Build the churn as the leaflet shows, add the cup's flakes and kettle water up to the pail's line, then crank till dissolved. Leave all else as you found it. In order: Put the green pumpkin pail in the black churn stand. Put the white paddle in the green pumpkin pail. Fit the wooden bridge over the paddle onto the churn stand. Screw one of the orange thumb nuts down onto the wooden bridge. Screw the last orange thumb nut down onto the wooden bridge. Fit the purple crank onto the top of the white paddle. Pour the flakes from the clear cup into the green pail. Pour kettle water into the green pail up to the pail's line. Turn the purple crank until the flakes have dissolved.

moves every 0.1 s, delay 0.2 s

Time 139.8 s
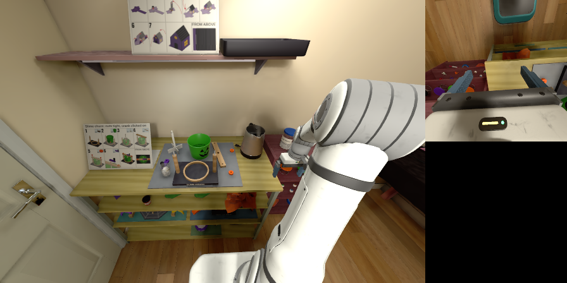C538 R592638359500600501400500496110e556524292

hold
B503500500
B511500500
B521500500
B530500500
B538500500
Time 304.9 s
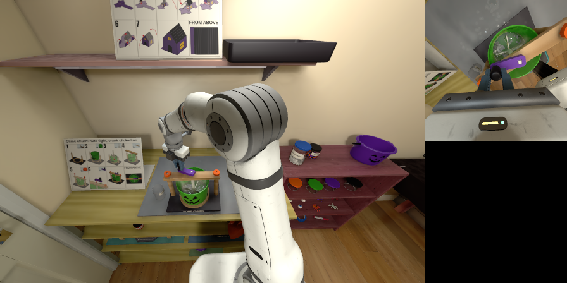C538 R466627365500600500588499452022e515528297

R546499508
R547499492
R541499475
R531499462
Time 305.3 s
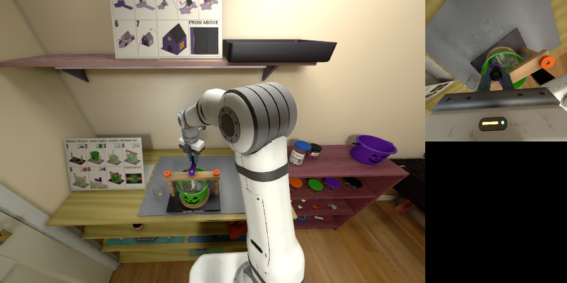C538 R483627370500600500588501452022e522526296

R515499454
R500499451
R482500455
R468500464
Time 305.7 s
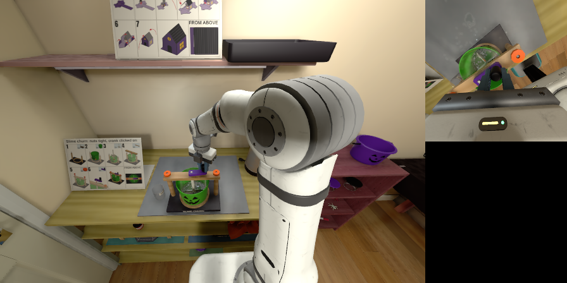C538 R491627353500600501588500452022e529521281

R456500479
R450500494
R451501513
R457501529
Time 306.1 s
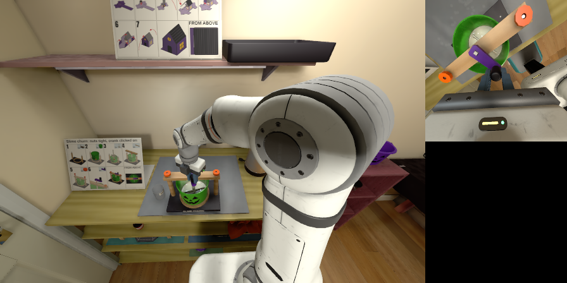C538 R476627343500600500588500452022e525521280

R471501541
R485501549
R503500550
R518500546
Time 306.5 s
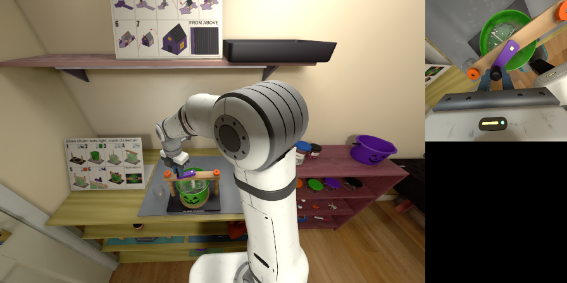C538 R463627356500600500588500452022e516526291

R533500535
R542499523
R547499506
R547499490
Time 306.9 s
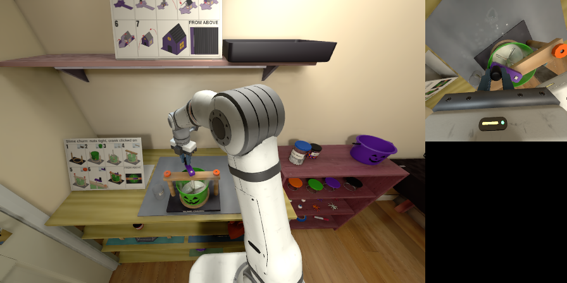C538 R475627371500600499588500452022e517528299

R540499473
R529499461
R512499453
R497499451
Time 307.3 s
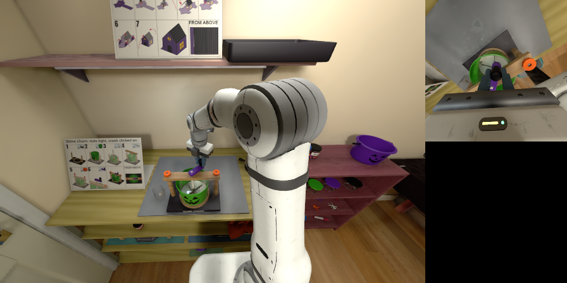C538 R491627362500600501588501452022e526523288

R480500456
R466500466
R455500481
R450500497
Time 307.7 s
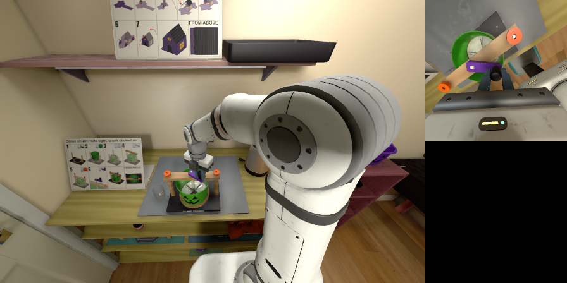C538 R483627344500600501588500452022e528520278

R452501516
R458501531
R472501543
R487501549
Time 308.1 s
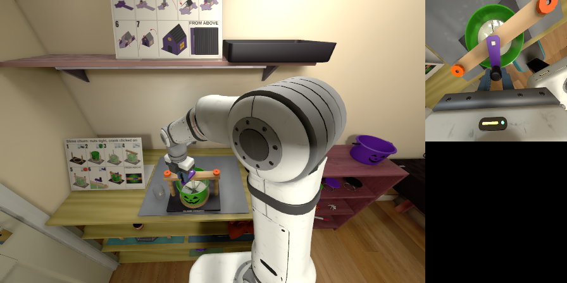C538 R466626348500600500588500452022e520523285

R506501549
R521500545
R535500534
R543499520
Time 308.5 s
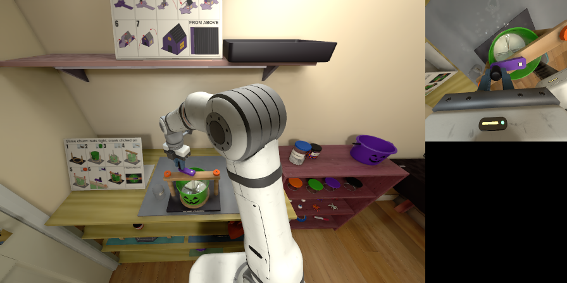C538 R467627366500600500588500452022e515528297

R546499503
R546499488
R539499471
R528499463
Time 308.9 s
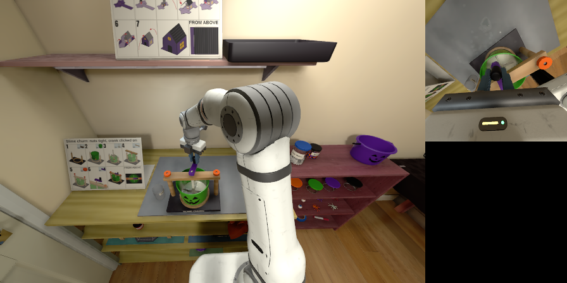C538 R485627369500600500588501452022e522525295

R515499472
hold
hold
hold
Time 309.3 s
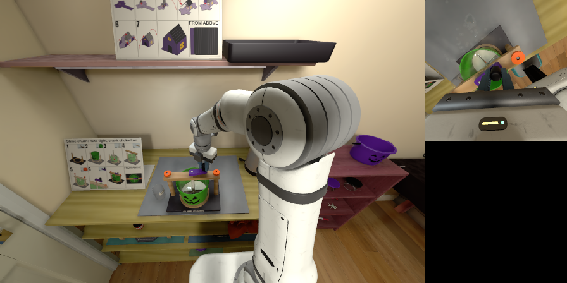C538 R492627359499600501588501452022e528522286

hold
hold
R496500481
R490500462
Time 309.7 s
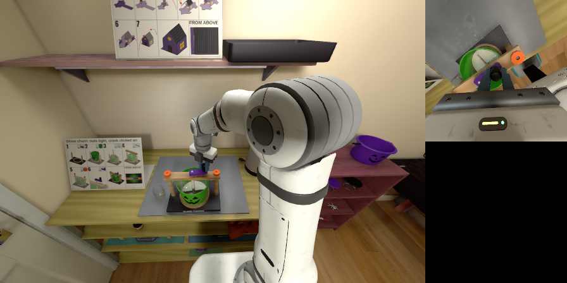C538 R492627359500600500588501452022e528522285

R477499456
R463500467
R454501484
R450500500
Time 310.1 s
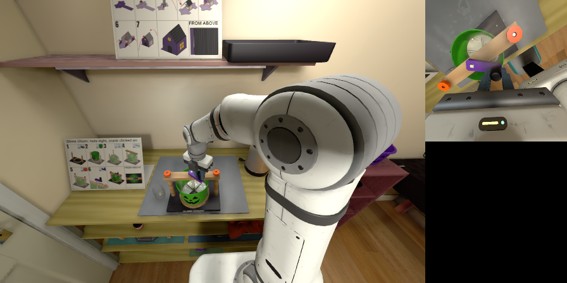C538 R484627344501600500588500452022e528520278

R452500518
R460501533
R475501544
R490501550
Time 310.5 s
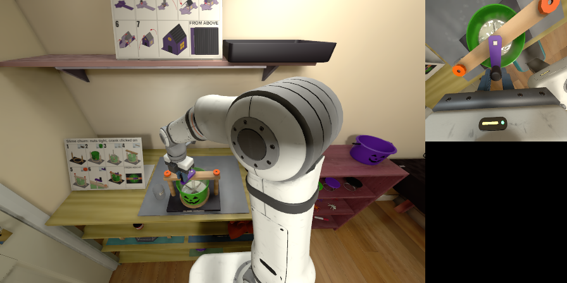C538 R466626348500600500588500452022e519523286

R508501550
R522500544
R536500532
R544499518
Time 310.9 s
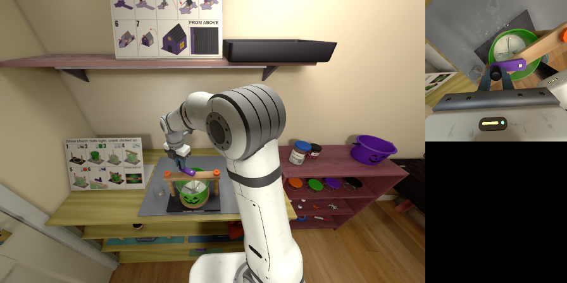C538 R467627367500600499588499452022e515528297

R547499501
R545499486
R537499469
R525499458
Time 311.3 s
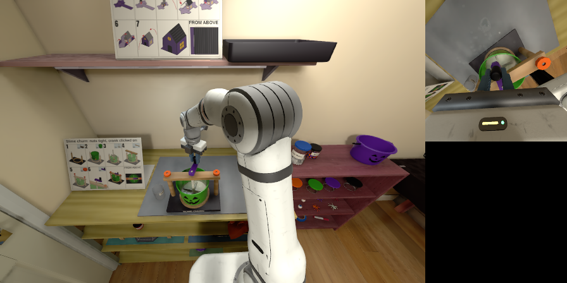C538 R485627369500600500588501452022e523525294

R508499452
R492500452
R475500459
R462500469
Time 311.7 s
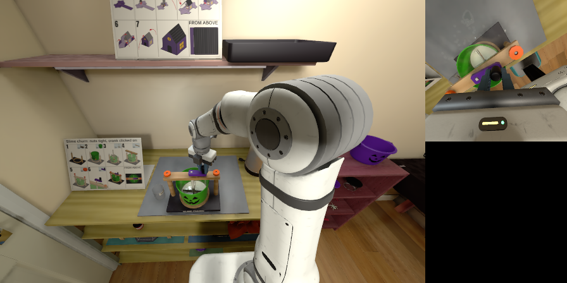C538 R490627351500600501588500452022e529520280

R453500486
R449500503
R453500521
R461501535
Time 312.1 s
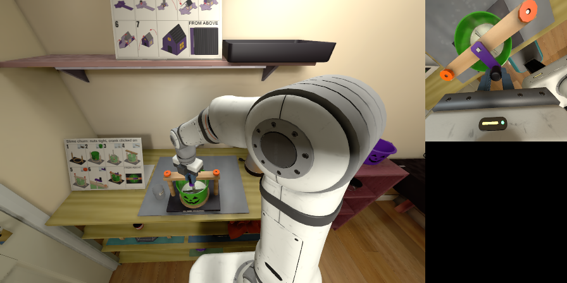C537 R474626343500600500588500452022e524521281

R477501545
R493501550
R511500548
R525500542
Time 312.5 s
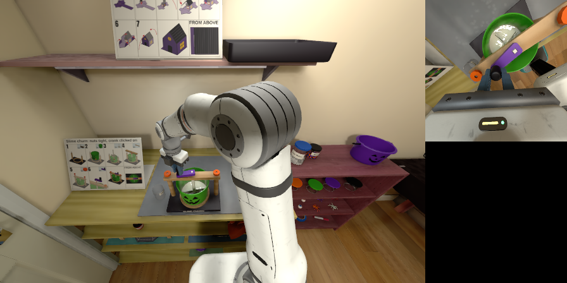C538 R463627359500600500588500452022e515526293

R538500529
R545499516
R547499498
R544499483
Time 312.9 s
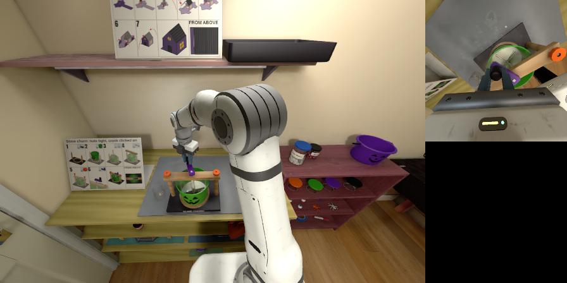C538 R477627371500600499588500452022e519527298

R535499467
R522499457
R505499452
R489500453
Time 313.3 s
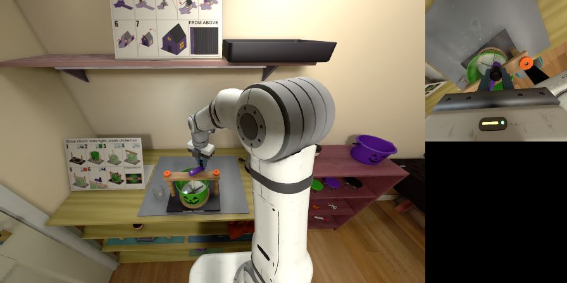C538 R491627360500600501588500452022e527522286

R473500460
R460501471
R452501488
R449501505
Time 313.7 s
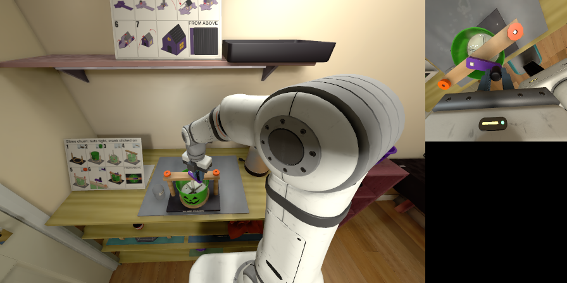C538 R483627344500600501588500452022e528520278

R454501523
R463502537
R480501547
R495501550
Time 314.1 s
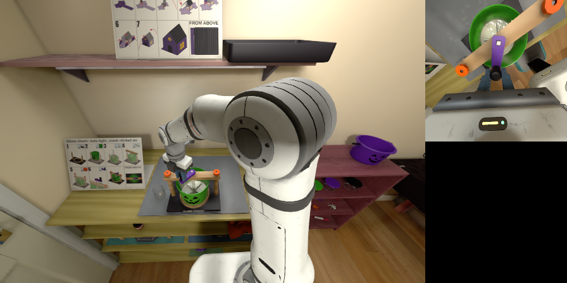C538 R465626350500600500588500452022e519523287

R513501547
R526500541
R539500528
R546499514
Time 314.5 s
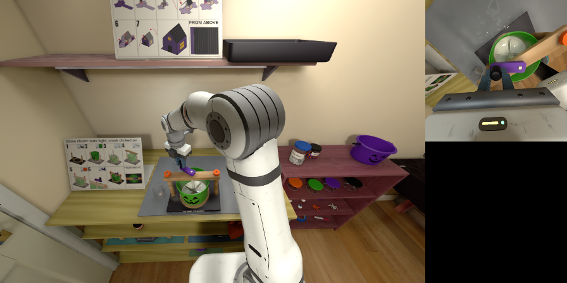C538 R468627368500600499588500452022e515528298

R547499496
R544498480
R533499465
R520499456
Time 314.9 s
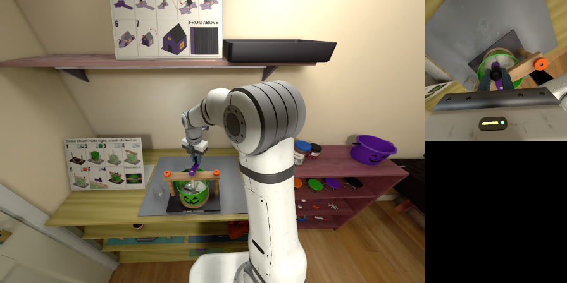C538 R487627368500600500588500452022e524525293

R502499452
R487499454
R471500462
R459500473
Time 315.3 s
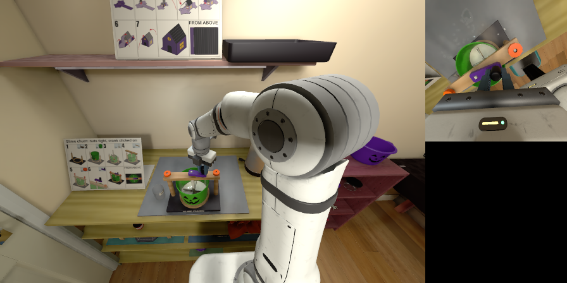C538 R490627350501600501588500452022e529520280

R451500491
R450501507
R456501525
R465502538
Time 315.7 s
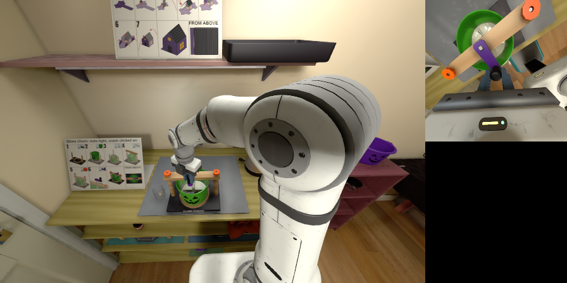C538 R472626344500600500588500452022e524521281

R482501548
R498501551
R515500547
R529500539
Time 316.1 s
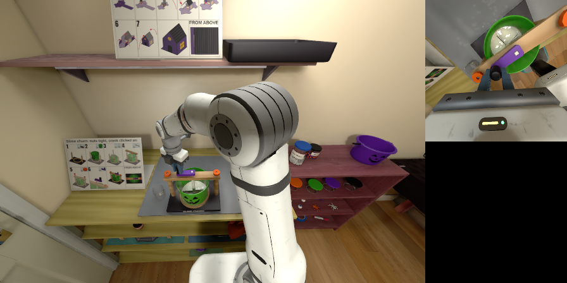C538 R464627360500600500588500452022e515526294

R541500525
R546499511
R546499493
R542499478
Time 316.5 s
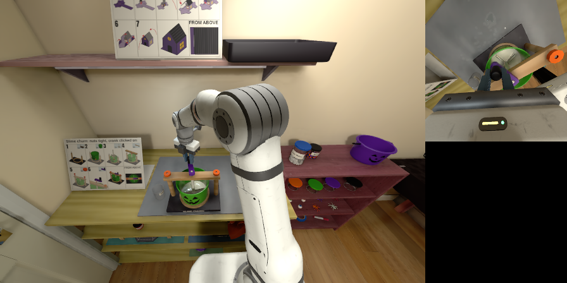C538 R478627371500600500588500452022e519527298

R532499464
R520499458
R509499470
hold
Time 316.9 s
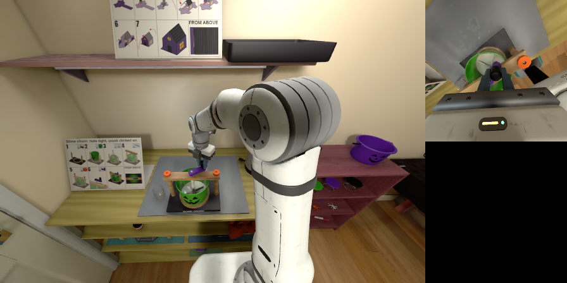C538 R492627359500600501588501452022e527522286

R501500499
hold
hold
hold
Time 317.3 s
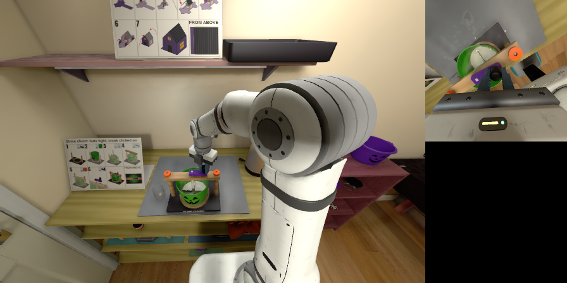C538 R492627356499600501588501452022e529521283

R492500482
R482500465
R468499463
R457499476
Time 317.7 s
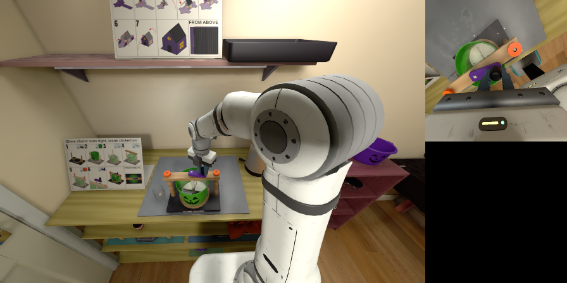C538 R489627349500600500588500452022e529520279

R452500495
R451501510
R456501527
R467501540
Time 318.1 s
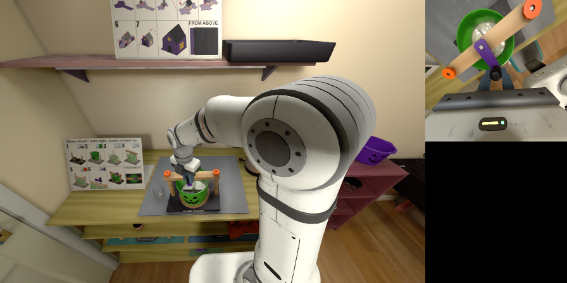C538 R471626344500600500588500452022e523521282

R485501549
R501501551
R518500546
R531500538
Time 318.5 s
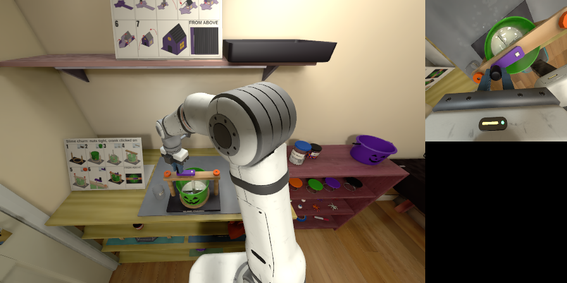C538 R464627361500600500588500452022e515527294

R542499523
R547499508
R546499490
R541499476
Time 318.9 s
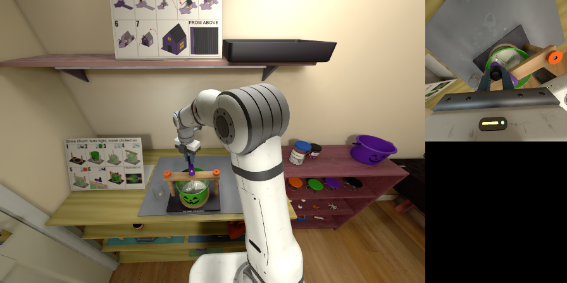C538 R482627371500600500588500452022e520527298

R529499462
R516499454
R498499451
R482500455
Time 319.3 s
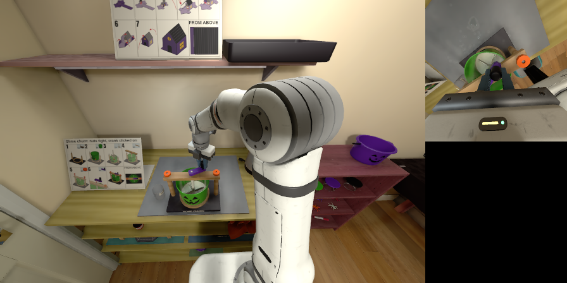C538 R492627358500600501588500452022e528521285

R467500466
R457500478
R451500496
R450501513
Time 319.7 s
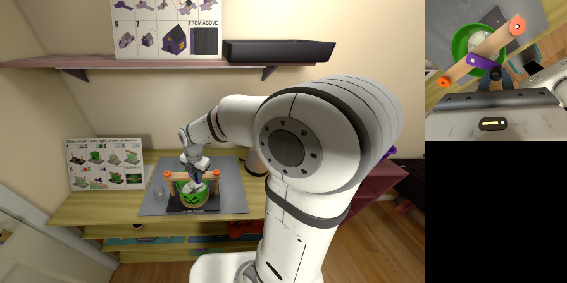C538 R481626343500600500588500452022e527520278

R458501530
R470502542
R487501549
R503501550
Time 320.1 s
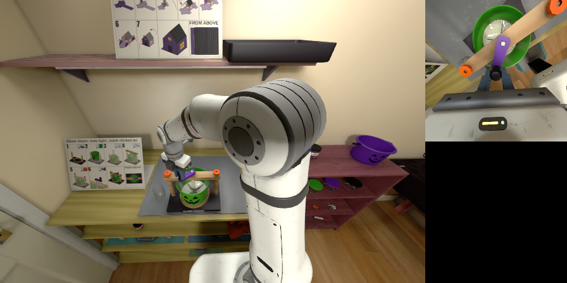C538 R464626352500600500588500452022e518524288

R520501545
R533500536
R543499521
R547499506
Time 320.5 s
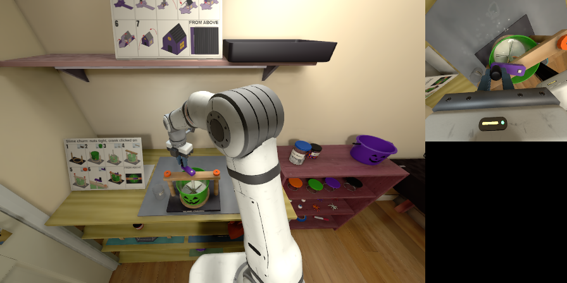C538 R470627369500600499588500452022e516528298

R546499488
R540499474
R528499461
R513499453
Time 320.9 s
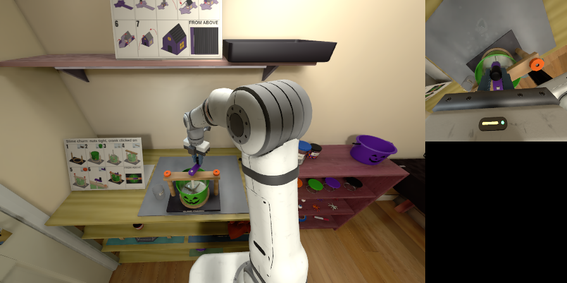C538 R488627366500600500588501452022e524524292

R495499452
R480500456
R465500467
R455500480
